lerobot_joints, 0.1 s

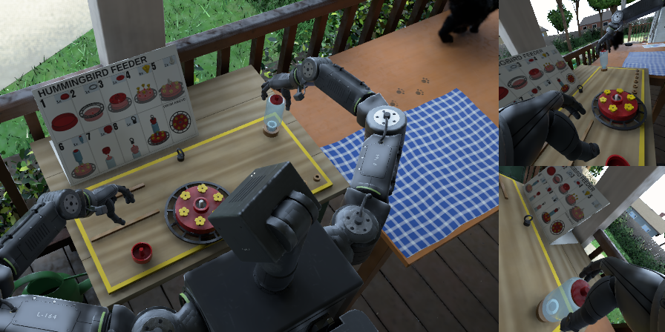R joints 89 58 -102 61 117 -46 -36, 625 -421 155, 0 0 -100, 89 46 0, 67, tips 13 -2 105, 20 77 105, 5 78 105, -9 34 56, -18 33 50. L joints 97 58 -113 108 120 -33 -1, 470 127 173, -32 -38 -87, -77 64 0, 50, tips 13 -8 104, 20 -71 105, 5 -70 105, -8 -34 55, -18 -33 50. Torso joints 759. Base. Camera -196 277 1281, 47 -36 -81, -51 -85 8
{"right_j1.pos": 88.6, "right_j2.pos": 58.4, "right_j3.pos": -101.6, "right_j4.pos": 60.7, "right_j5.pos": 117.0, "right_j6.pos": -46.2, "right_j7.pos": -36.1, "right_grip.pos": 83, "right_thumb_x.pos": 12.5, "right_thumb_y.pos": -1.7, "right_thumb_z.pos": 104.9, "right_index_x.pos": 19.6, "right_index_y.pos": 76.9, "right_index_z.pos": 105.1, "right_middle_x.pos": 5.4, "right_middle_y.pos": 78.1, "right_middle_z.pos": 105.3, "right_ring_x.pos": -8.7, "right_ring_y.pos": 34.2, "right_ring_z.pos": 55.5, "right_little_x.pos": -18.2, "right_little_y.pos": 32.7, "right_little_z.pos": 50.1, "left_j1.pos": 97.1, "left_j2.pos": 58.3, "left_j3.pos": -113.5, "left_j4.pos": 108.4, "left_j5.pos": 120.3, "left_j6.pos": -32.6, "left_j7.pos": -1.1, "left_grip.pos": 62, "left_thumb_x.pos": 12.9, "left_thumb_y.pos": -8.1, "left_thumb_z.pos": 104.1, "left_index_x.pos": 19.7, "left_index_y.pos": -70.7, "left_index_z.pos": 105.5, "left_middle_x.pos": 5.4, "left_middle_y.pos": -70.5, "left_middle_z.pos": 104.9, "left_ring_x.pos": -8.1, "left_ring_y.pos": -33.8, "left_ring_z.pos": 55.2, "left_little_x.pos": -17.9, "left_little_y.pos": -33.0, "left_little_z.pos": 50.0, "t1.pos": 759.2, "forward.pos": 0.0, "left.pos": 0.0, "turn_left.pos": 0.0}

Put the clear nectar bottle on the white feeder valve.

{"right_j1.pos": 88.0, "right_j2.pos": 58.3, "right_j3.pos": -101.5, "right_j4.pos": 60.5, "right_j5.pos": 117.2, "right_j6.pos": -45.9, "right_j7.pos": -36.5, "right_grip.pos": 74, "right_thumb_x.pos": 12.5, "right_thumb_y.pos": 1.2, "right_thumb_z.pos": 104.9, "right_index_x.pos": 19.6, "right_index_y.pos": 71.1, "right_index_z.pos": 105.1, "right_middle_x.pos": 5.4, "right_middle_y.pos": 73.2, "right_middle_z.pos": 105.3, "right_ring_x.pos": -8.7, "right_ring_y.pos": 34.2, "right_ring_z.pos": 55.5, "right_little_x.pos": -18.0, "right_little_y.pos": 32.6, "right_little_z.pos": 50.2, "left_j1.pos": 97.1, "left_j2.pos": 58.4, "left_j3.pos": -113.5, "left_j4.pos": 108.4, "left_j5.pos": 120.3, "left_j6.pos": -32.6, "left_j7.pos": -1.2, "left_grip.pos": 62, "left_thumb_x.pos": 13.0, "left_thumb_y.pos": -7.7, "left_thumb_z.pos": 104.1, "left_index_x.pos": 20.3, "left_index_y.pos": -70.9, "left_index_z.pos": 104.7, "left_middle_x.pos": 5.4, "left_middle_y.pos": -70.7, "left_middle_z.pos": 104.9, "left_ring_x.pos": -8.1, "left_ring_y.pos": -33.8, "left_ring_z.pos": 55.2, "left_little_x.pos": -17.7, "left_little_y.pos": -33.0, "left_little_z.pos": 50.1, "t1.pos": 759.2, "forward.pos": -0.1, "left.pos": 0.0, "turn_left.pos": 0.0}
